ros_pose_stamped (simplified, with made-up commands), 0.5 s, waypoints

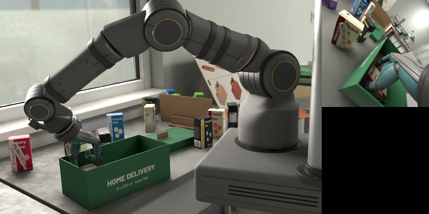R 466 131 57, 0 0 -100, -42 -91 0, 35, tips 11 6 105, 13 68 105, 5 38 53. Base. Camera -62 855 408, 40 -89 -23, -91 -40 -4
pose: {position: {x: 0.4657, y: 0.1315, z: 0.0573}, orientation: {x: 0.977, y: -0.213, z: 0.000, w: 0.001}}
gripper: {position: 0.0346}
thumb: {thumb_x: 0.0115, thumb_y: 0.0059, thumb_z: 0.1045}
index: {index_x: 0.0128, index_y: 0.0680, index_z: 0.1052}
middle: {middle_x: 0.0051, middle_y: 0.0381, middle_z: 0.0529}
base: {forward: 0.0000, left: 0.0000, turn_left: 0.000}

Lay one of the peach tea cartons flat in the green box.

pose: {position: {x: 0.4710, y: 0.1286, z: 0.0462}, orientation: {x: 0.977, y: -0.212, z: 0.001, w: 0.001}}
gripper: {position: 0.0194}
thumb: {thumb_x: 0.0134, thumb_y: 0.0279, thumb_z: 0.1025}
index: {index_x: 0.0146, index_y: 0.0477, index_z: 0.1014}
middle: {middle_x: 0.0051, middle_y: 0.0382, middle_z: 0.0528}
